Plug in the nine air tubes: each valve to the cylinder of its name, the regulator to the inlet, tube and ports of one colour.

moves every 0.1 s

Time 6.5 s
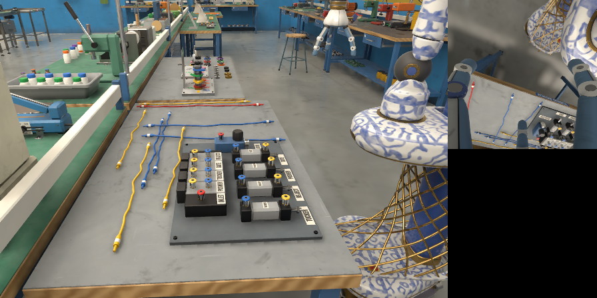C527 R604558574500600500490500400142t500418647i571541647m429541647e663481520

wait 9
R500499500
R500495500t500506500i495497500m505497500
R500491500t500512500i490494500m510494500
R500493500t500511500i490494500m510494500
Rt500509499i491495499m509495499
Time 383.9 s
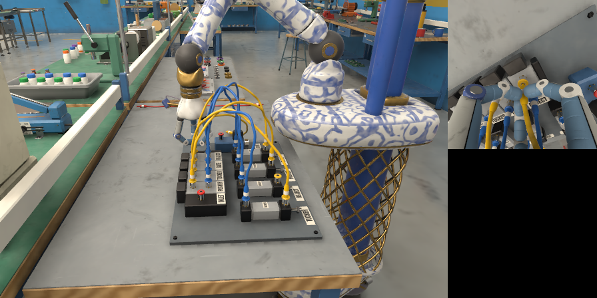C527 R474607467500600500585500553007t500491631i511505633m487503633e514496518

hold
R498501500t500503498i488495493m513497493
R496501500t500506496i485493489m516495489
R496502500
R498504500
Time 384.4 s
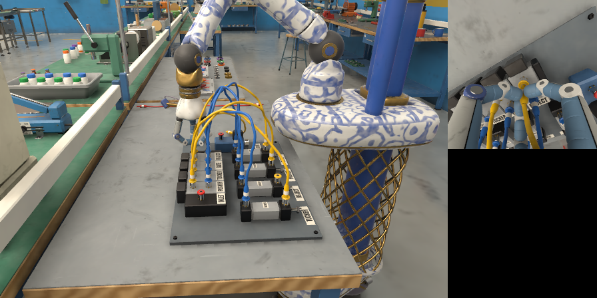C527 R473607467500600500585500553006t500491630i511505633m487504633e513496518

R499505500
R499506500i484493488
hold
hold
R498502500
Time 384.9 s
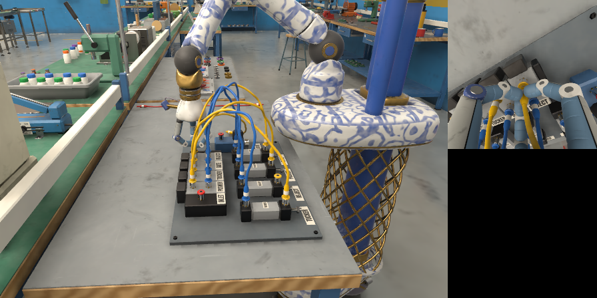C527 R473608467500600500585500553006t500492630i511505633m487504633e513497518

hold
hold
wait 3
Rt500507495i481492486m519492486
Rt500513490i475488477m525488477
R498503500t500514489i474488475m526487475
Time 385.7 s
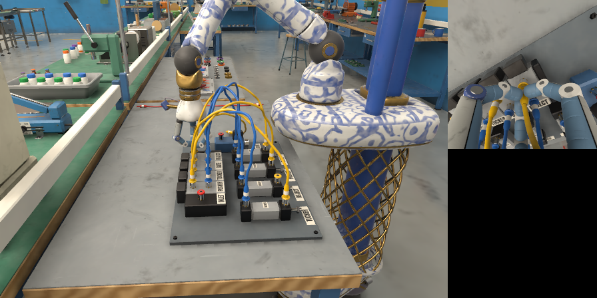C527 R473608467500600500585500553006t500492630i511505633m487504633e513497518

R498504500i474487474m527487474
R499506500
R499507500i473487474
R498509500
R498511500
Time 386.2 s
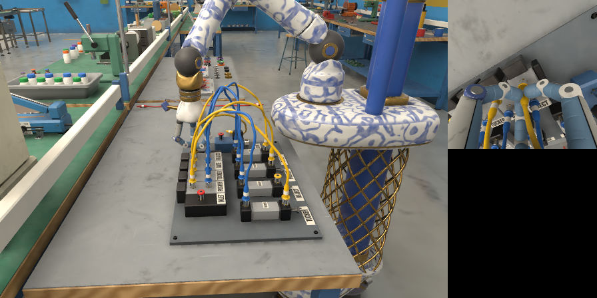C527 R473609468500600500585500553006t500492630i511505633m487504633e512498518

R498512500i474486475m527487475
R499510500
R499511500
hold
R498509500
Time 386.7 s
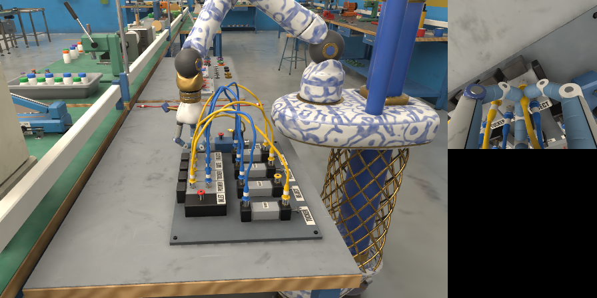C527 R473610467500600500585500553006t500492630i511505632m487504633e512498518

R498507500t500510492i479489482m522490482
Rt500504497i492496495m508496495
Rt500499500i499500500m501500500
R499506500t500498500i501500500m499500500
Rt500497501i502501500m499501500
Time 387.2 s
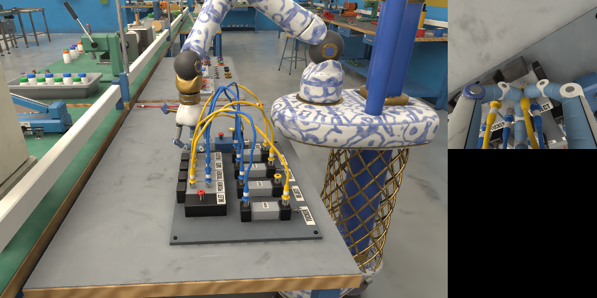C527 R472611467500600500585500553008t500491629i512505633m486504633e512499518

Rt500497501i502502500m498501500
Rt500495501i505504500m496503500
Rt500494502i504503500m497504500
Rt500494502i502502500m499503500
hold
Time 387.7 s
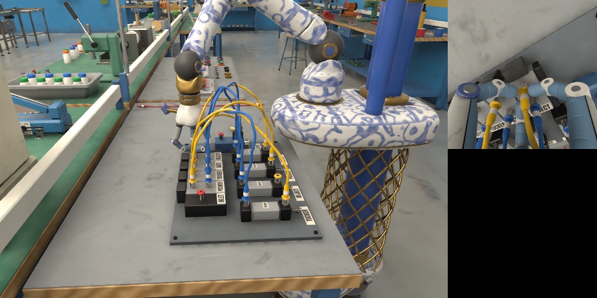C527 R472611467500600500585500552020t500483632i516508633m483508633e511499517

R500499500t500496501i501501500m500502499
R500495500t500495501i504503500m497503500
R500492500m497503500
R500493500t500497500
hold
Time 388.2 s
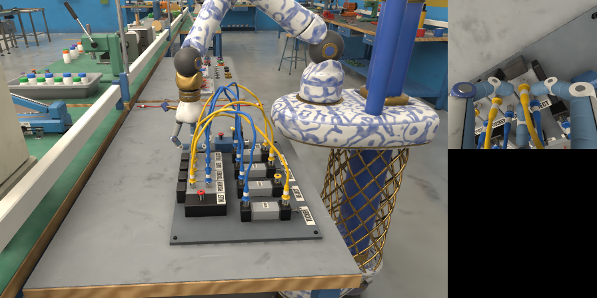C527 R473609467500600500585500552029t500478633i520511633m481511633e512498518

hold
hold
R492496496
R484492491
R476488492
R471486499501501500500
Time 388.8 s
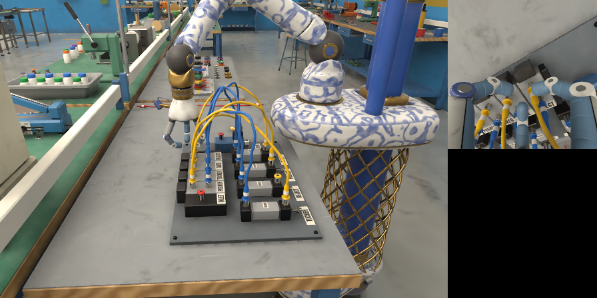C527 R467606465500600500585500552029t500477633i520511633m481512633e511500517

R472484518503506501500
R476485538506513501500
R481487553509520503500
R485489560511525504500
R488490561513529505500
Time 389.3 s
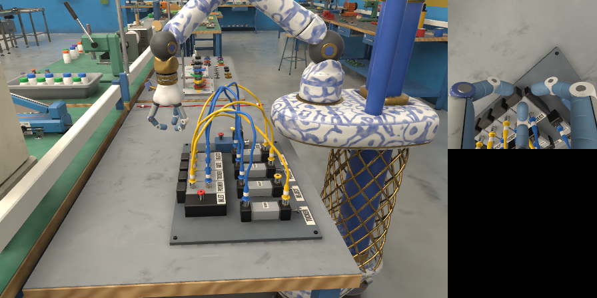C527 R455599485499599511596498528029t500477633i520511633m480512633e512497521

R489491559513530506500
R490492556512530508500
R491492555512530510500
R496494556511530512500
R503497554510529513500e509490505
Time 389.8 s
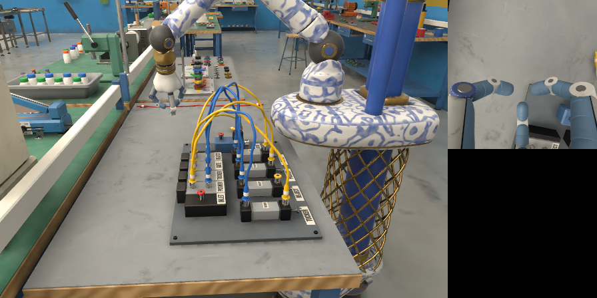C527 R451595516497595532596512475029t500477633i520511633m480512633e517492522

R518504550509529514500
R533511544507529515500
R547518531506528516500
R555522520504527516500
R557523512502525514500
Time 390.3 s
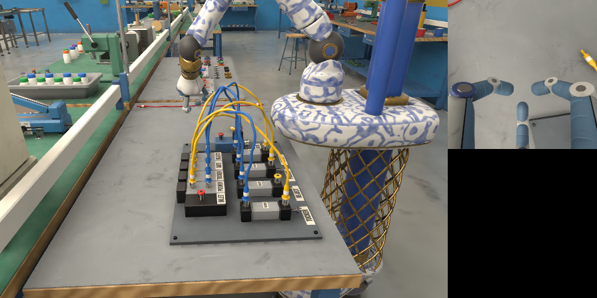C527 R469601536492588546565540435029t500477633i520511633m480512633e525484520

R556523510501522512500
R550521509500518510500
R544519508499514508500
R537515507499511506500
R531513505500508504500
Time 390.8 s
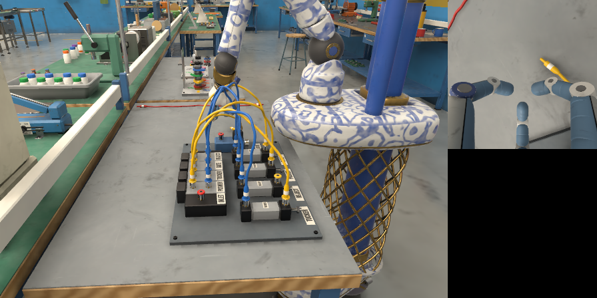C527 R494612540490587548535549420029t500477633i520512633m480512633e529481512

R523510504500505502500
R517508503
R509504502
hold
R500500500
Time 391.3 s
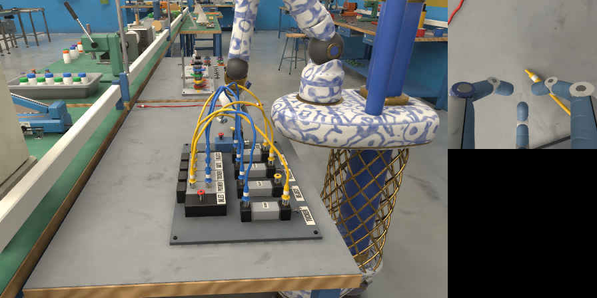C527 R501615541490587549531549419029t500477633i520512633m480512633e528482509

hold
hold
B494504500
R500500500 B486509500
B480514500
R501499499500500501500 B481513500
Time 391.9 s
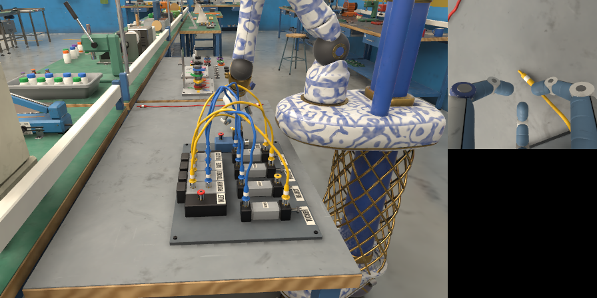C527 R506615538491587549531549419029t500477633i520512633m480512633e533482506

B488508500
hold
hold
hold
hold
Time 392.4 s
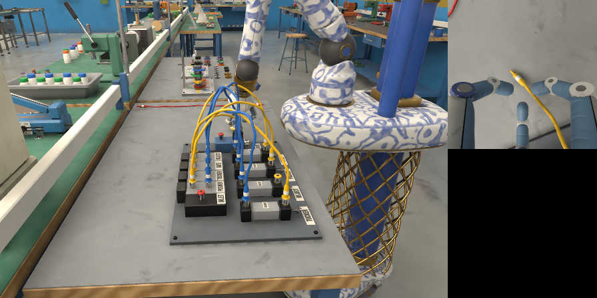C527 R509615536490587549530549419029t500477633i520512633m480512633e536482504

R495508509501500504500
R489517517502501508500
R490522517
R494522513500500503500
R498519508
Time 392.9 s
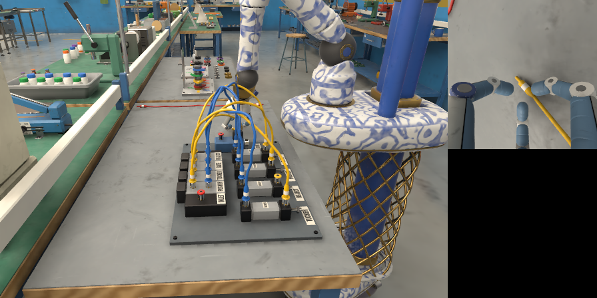C527 R506623542484585550526553419029t500477633i520512633m480512633e528490502

R500515502
R500510500
R500507500
hold
hold
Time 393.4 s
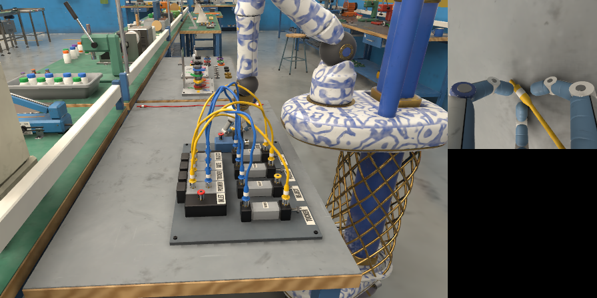C527 R505628543483585550526553419028t500477633i520510632m481510632e524494503

Rt500506500i496499501m504499501
hold
Rt500505500i496499501m504499501
Rt500504500i496499501m504499501
Rt500499500i496499500m504499500
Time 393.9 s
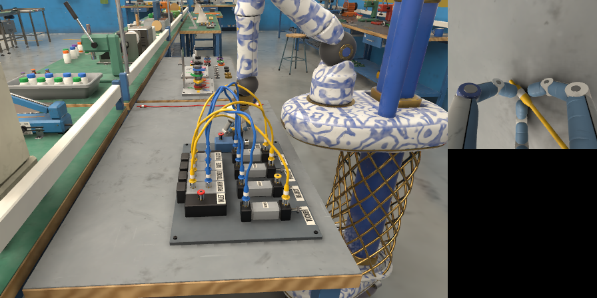C527 R505628543483585550526553419018t500484632i515508632m485507632e524494503

Ri495498500m505499500
Ri495498500m505498500
Ri500501500m501501500
Rt500503499i497499498m503500498
Rt500505497i495498495m506498495
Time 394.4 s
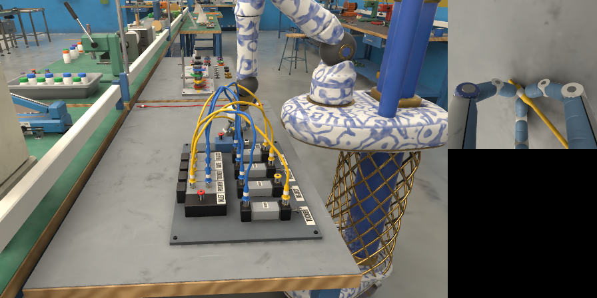C527 R505628543483585550526553419014t500482632i513506632m488506632e524495503

Rt500506497i493497495m507497495
Ri493497495
R500498500m506498497
R500494500t500502500m506499497
R500490500
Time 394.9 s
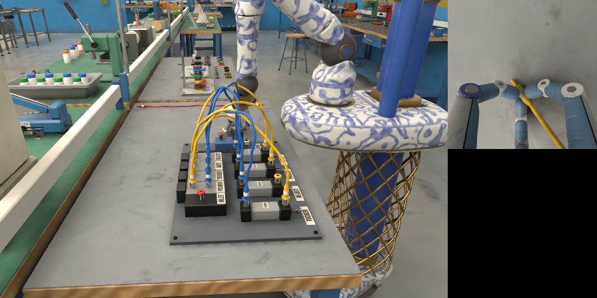C527 R505627543483585550526553419009t500487630i512505631m489504631e524494503

R500488500i492498496
R500485500m507500497
R500482500
R500484500m507500496
Ri492498495
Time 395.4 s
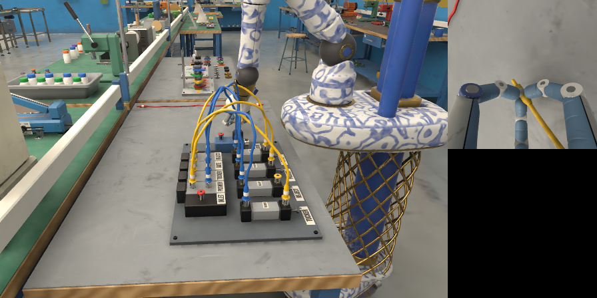C527 R505620543483585550526553419009t500487630i512505632m489504631e531487503

hold
hold
R500489500500500499500t500500501i492499495
R499478499
R497469494500502500500m508501496
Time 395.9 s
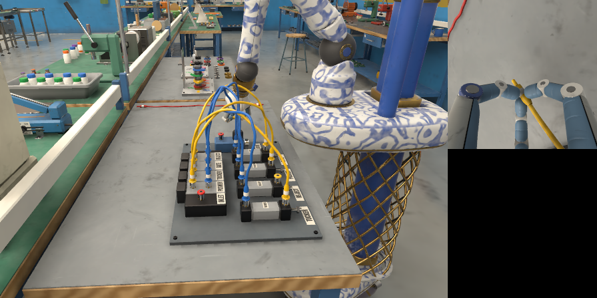C527 R505615543484585550526552419009t500487631i512505631m489504631e535483503

R495464488500504503500
R492458479499508509500
R489455472499513514500
R485453466498518510500
R482454462496520504500
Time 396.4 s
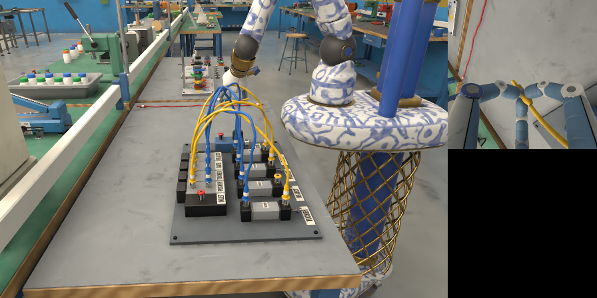C527 R500593532481583552504553415009t500487631i512506631m489505631e554471505

R481454460496523501500
R482452458497526503500t500499500i491499495
R482452457498528509500
R483453457499529514500
R485455459499529518500t500502498i493498496m506498496
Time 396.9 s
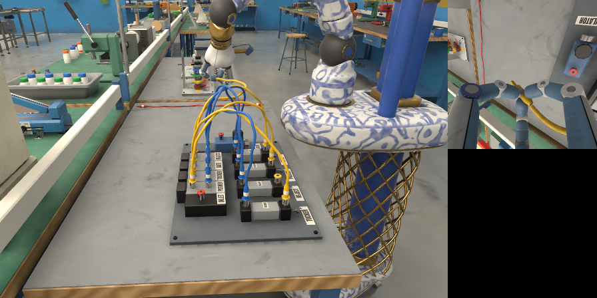C527 R492568510494585552459545421010t500486631i512505631m489505631e558470503

R487459460499528520500
R492462459499528522500
R498465456499528523500t500502500i492498496m507497497
R507470454498527523500
R514476452497526523500t500502500
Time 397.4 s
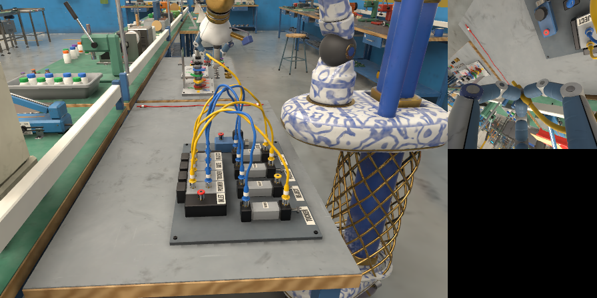C527 R489549488488584553415519451008t500488630i512504632m489505632e561470497

R524483451497526524500t500502499i491498495m508497495
R531489450496526524500
R537494451494525524500t500502499
R540498452493523524500m509497495
R543500452491522525500
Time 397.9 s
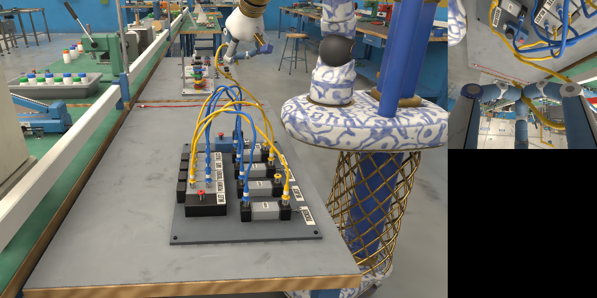C527 R505543462476581554403475494007t500489630i512504632m489504632e568470489

R544501451488519525500
R545502451485516524500i491497495
R544506452482512522500
R540519457480507520500
R535534464479502518500
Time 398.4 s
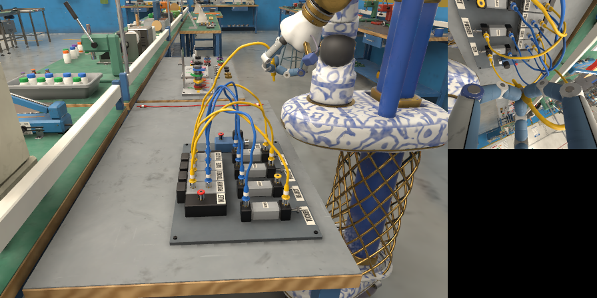C527 R527547436455579541424442529007t500489630i512505632m489504632e576470484

R524550476485500512500
R513560488491500505500
R503564496496500501500
R499562501
R496556504t500501500i491496494
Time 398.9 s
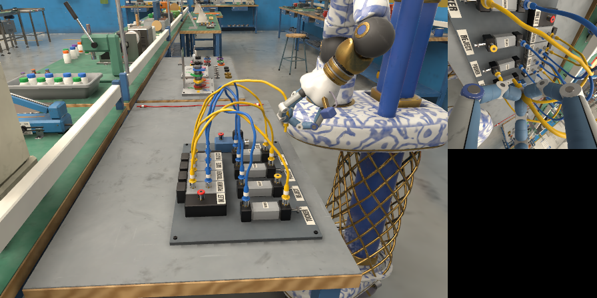C527 R533577429446578530431438538007t500489629i511505633m489504632e577476472

R493549505m509498495
R493541504
R494534504
R497526502m509499494
R499520501
